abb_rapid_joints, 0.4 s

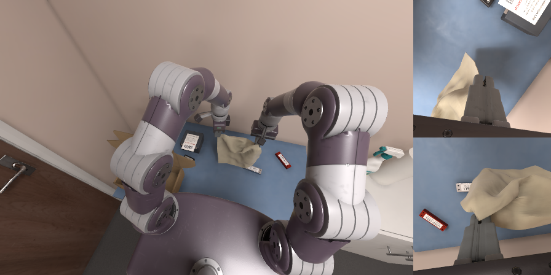R joints -11 21 19 99 0 41 12, 441 -115 1076, -1 0 -100, 1 100 0, 2. L joints -17 20 24 93 0 42 -59, 447 73 1077, 1 0 -100, 97 25 1, 2. Torso joints 814. Base. Camera 14 17 1678, 55 14 -82, 24 -97 0
T_ROB_R: MoveAbsJ [-11.2,20.9,19.3,99.4,-0.3,40.9,11.8], vmax, fine, tool0;
T_ROB_R: g_MoveTo 2.4;
T_ROB_L: MoveAbsJ [-16.8,19.9,24.3,92.8,-0.2,42.5,-58.8], vmax, fine, tool0;
T_ROB_L: g_MoveTo 2.3;
Set_torso [813.5];
Set_base [0.0,0.0,0.0];

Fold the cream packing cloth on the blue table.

T_ROB_R: MoveAbsJ [-11.3,20.7,19.4,99.5,-0.3,40.9,11.8], vmax, fine, tool0;
T_ROB_R: g_MoveTo 2.7;
T_ROB_L: MoveAbsJ [-16.9,19.8,24.4,92.9,-0.2,42.4,-58.6], vmax, fine, tool0;
T_ROB_L: g_MoveTo 2.4;
Set_base [-0.1,0.0,0.0];
